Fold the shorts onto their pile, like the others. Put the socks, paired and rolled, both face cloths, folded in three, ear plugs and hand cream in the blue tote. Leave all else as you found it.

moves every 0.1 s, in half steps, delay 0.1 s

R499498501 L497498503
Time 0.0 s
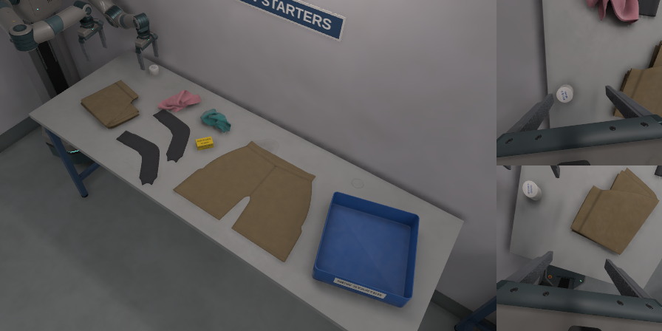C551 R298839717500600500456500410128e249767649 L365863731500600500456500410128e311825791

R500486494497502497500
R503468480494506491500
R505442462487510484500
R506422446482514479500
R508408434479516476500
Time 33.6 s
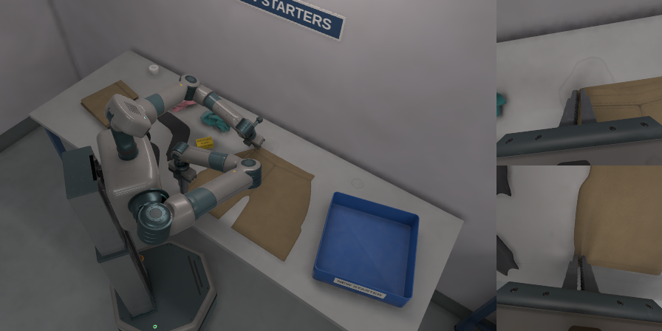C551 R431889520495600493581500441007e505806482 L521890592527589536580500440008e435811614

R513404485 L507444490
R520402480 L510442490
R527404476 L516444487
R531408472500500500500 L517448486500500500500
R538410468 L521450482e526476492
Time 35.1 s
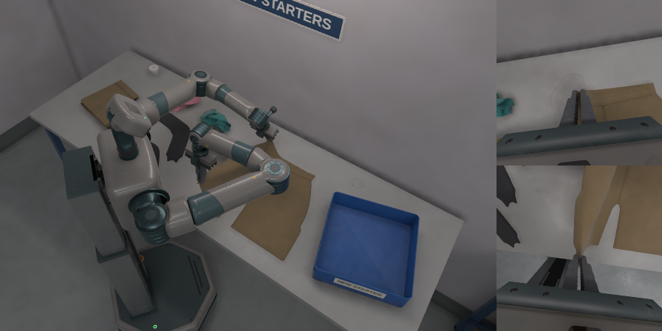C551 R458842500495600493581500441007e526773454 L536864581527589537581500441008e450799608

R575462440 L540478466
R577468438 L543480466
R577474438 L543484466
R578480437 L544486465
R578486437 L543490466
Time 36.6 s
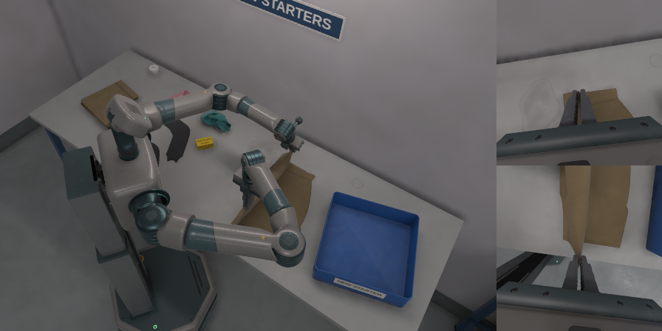C551 R506839464494600493581501441007e533776389 L563862562526589537581501441008e473798585

R570546445 L538524471
R565550450e481526438 L536526473
R554544458 L527524479
R538536468 L520518483
R521520482
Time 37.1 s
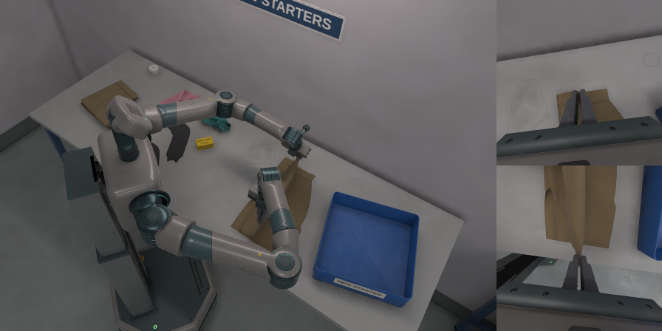C551 R520848453494600493581501441007e529782374 L571867556526589537581501441008e479801575

hold
R501500499
hold
hold
hold
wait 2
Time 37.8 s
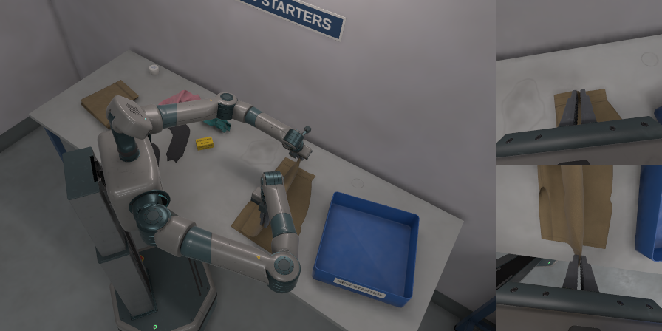C551 R522850452495600493581500441007e528783372 L572868555527589537581500441008e480801573

R496498504 L496498504
hold
hold
R496496501 L497500503
hold
hold
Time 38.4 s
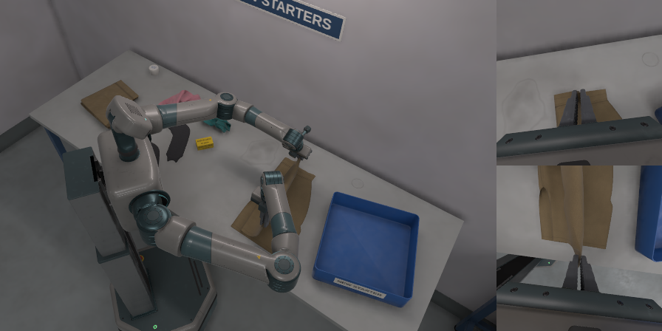C551 R522850452495600493581500441007e528783372 L571868556527589537581500441008e479801573

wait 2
R506508494 L503502497
R517520489 L507506493
R530538479 L513514487
R536548473 L517520483
R537556472 L519526482
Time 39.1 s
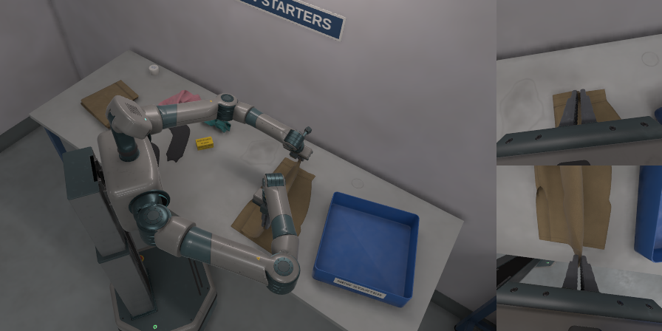C551 R525853451495600493581500441007e527784370 L573869555526589537581500441008e480802571

R537560472 L519530482
R534566475 L517532486
R531568475 L516536487
R527570479 L514536489e512512460
R524570479 L511538489e510512462
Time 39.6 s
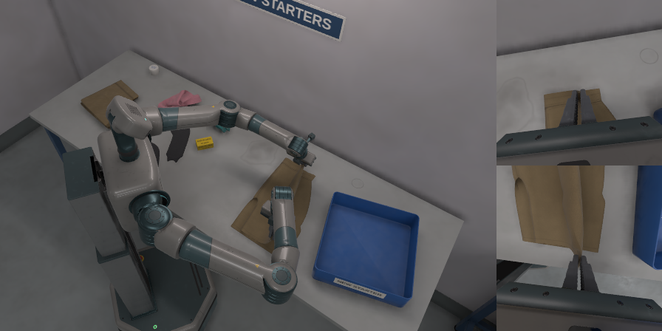C551 R532866445494600493581501441007e525791366 L577876551526589537581501441008e483805564

R520572483 L509538492e506516466
R517576486 L506540494
R513576490 L504540496
R507574493 L503538497
R504564496 L501532499
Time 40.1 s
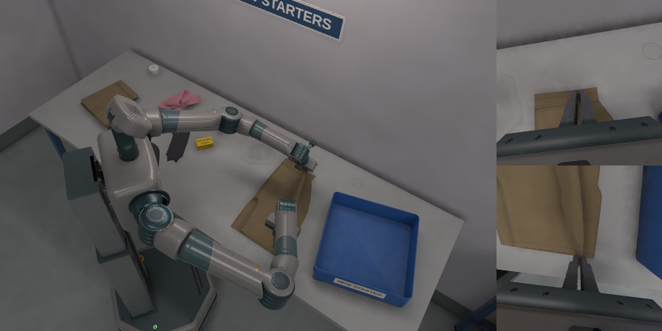C551 R537881442494600493581500441007e523798365 L579884549526589537581501441008e484809558

R500548497 L499526499
R500528500
hold
R499504501 L497502503
L497502503
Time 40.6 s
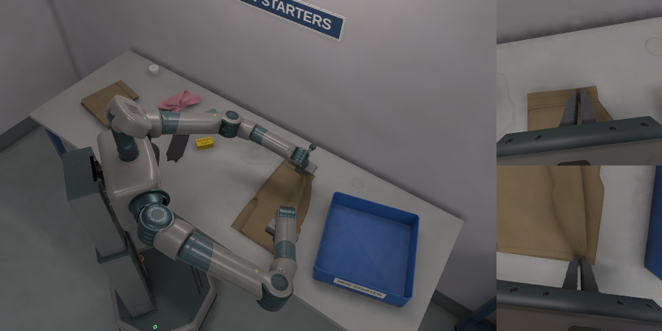C551 R538891441495600493581500441007e523802365 L580889549527589537581500441008e484811556

hold
hold
R496478501 L496490504499500499500
R494454503 L494478506
R491424506 L493462507
R487404510 L490448507
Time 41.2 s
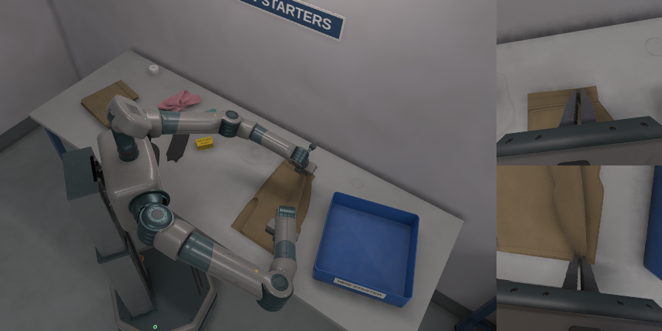C551 R538889441495600493581500441007e523801365 L580888549527589537581500441008e484811557

R479392515e510448501 L486442508
R473390518499500499500e513446510 L483442511
R467392524e514448514 L480444514
R460394528e515450521 L479444515
R455398531 L474448520
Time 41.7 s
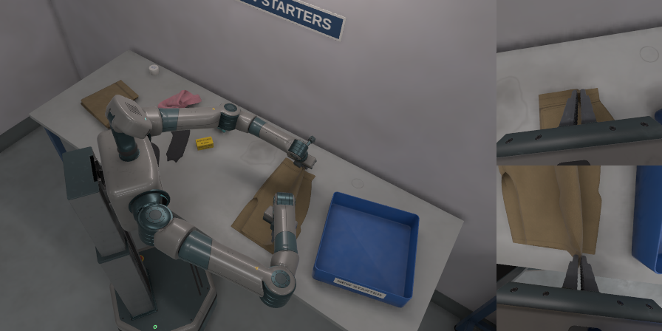C551 R534868444496600493581499441007e524792365 L578878551528589536581499441008e483806564

R450402535 L472450520e488474537
R445406538 L469452522e487472538
R439410543 L466452522
R435414545 L463456528
R430420549 L462458527
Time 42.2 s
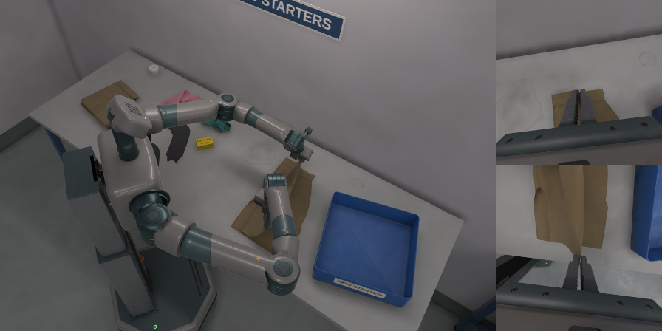C551 R525849451496600493581499441007e528782371 L572868554528589537581499441008e480801572

R429424550 L459462529
R425430555 L457464531
R420436556 L456468532
R418442559 L454470534
R413452560e515458589 L453474535
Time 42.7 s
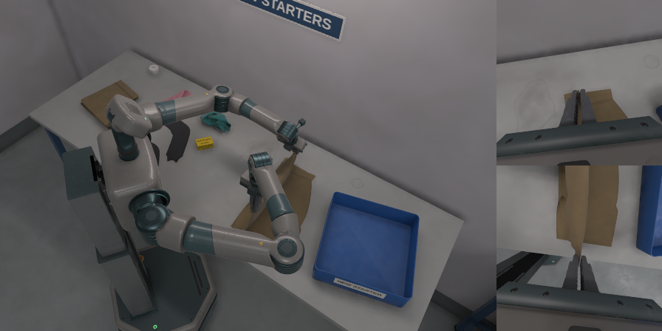C551 R511834461496600493581499441007e532773384 L565861560528589536580499441008e475798582

R413458560 L452476534
R425468552 L459482529
R442478541 L466488522
R464488524 L480492514
R482494510
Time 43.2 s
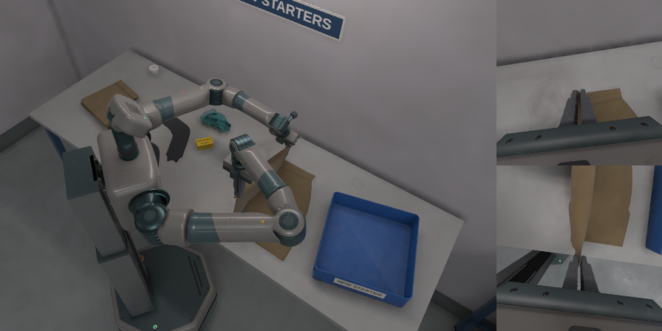C551 R495826473496600492581499441007e534765402 L556857567528589536581499441008e468796591

hold
hold
hold
L497498500
hold
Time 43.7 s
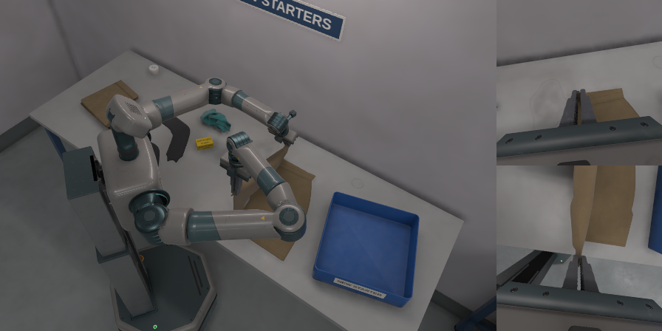C551 R493826474496600493581499441007e534765404 L555856567527589536581500441008e467796592

hold
R499498499
hold
hold
hold
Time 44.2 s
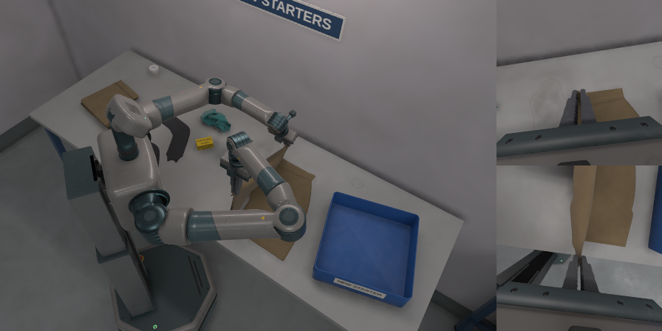C551 R493826474496600493581499441007e534765404 L555856567527589536581499441008e467796592

hold
hold
hold
hold
hold
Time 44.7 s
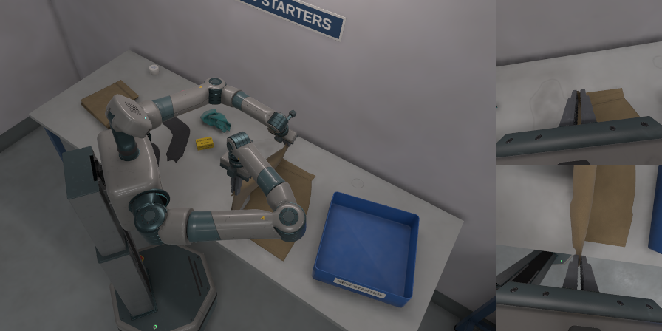C551 R493826474496600493581499441007e534765404 L555856567527589536581499441008e467796592

hold
hold
hold
hold
hold
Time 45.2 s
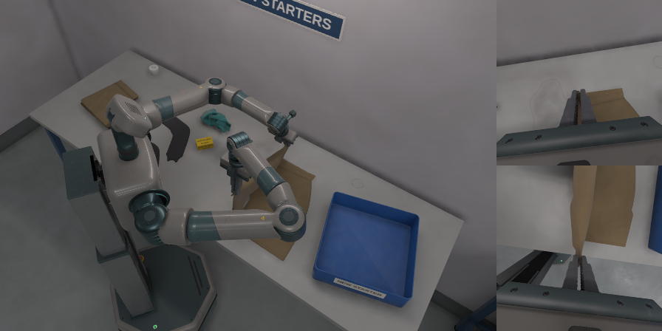C551 R493826474496600493581499441007e534765404 L555856567527589536581499441008e467796592

hold
hold
hold
R513502487 L506498492
R530506473 L514500483
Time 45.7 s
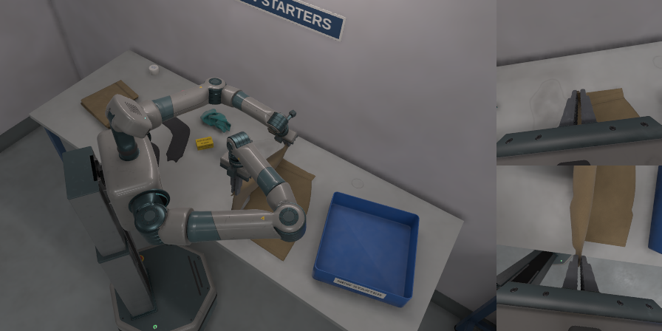C551 R493826474496600493581499441007e534765404 L555856567527589536581499441008e467796592

R551514458501502501500 L527504473e531496463
R563522447 L536508468501500501500
R571530441 L540512466
R571538441e487536415 L538516468
R571544444e484534424 L537522469
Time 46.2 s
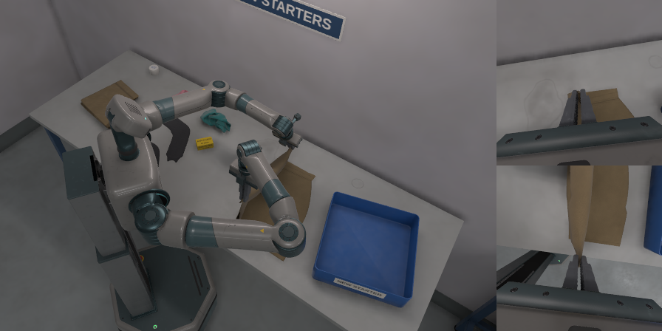C551 R503829467494600493580501440007e533770391 L561858563526589537581500441008e472796586

R567550448 L534524472
R565554450 L534528472
R563560452 L533528473
R558566454 L531530475
R555570457 L530534476
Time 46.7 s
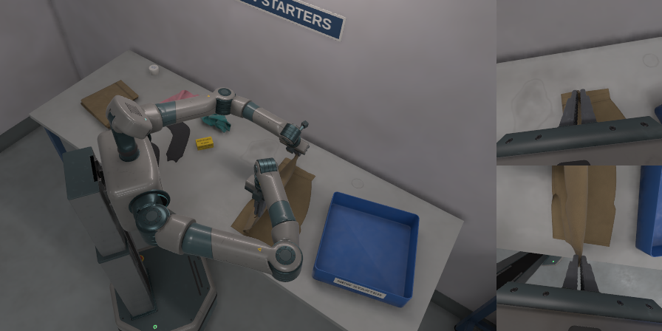C551 R517840456494600493580501440007e530778376 L569863557526589537581501441008e478799577

R553574459 L527536479
R550578462 L526538480
R546580466e486538472 L523540483
R541584468e486538474 L521540485
R536586471e487538479 L519542485
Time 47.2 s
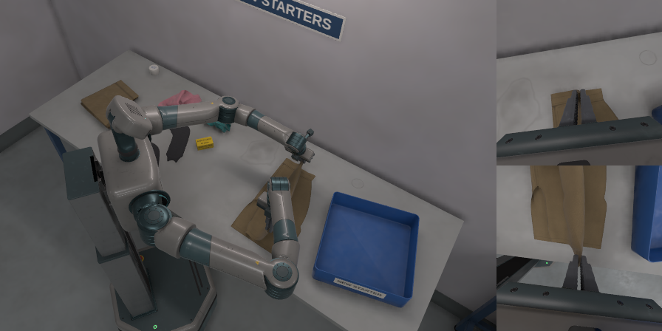C551 R529855448494600493580501440007e526787367 L575871552526589537581501441008e482803568

R533590473e489542486 L516544487
R528592478e492544494 L513546487
R524594482e493544499 L511546492
R518596487 L507548493
R513594490 L504546496
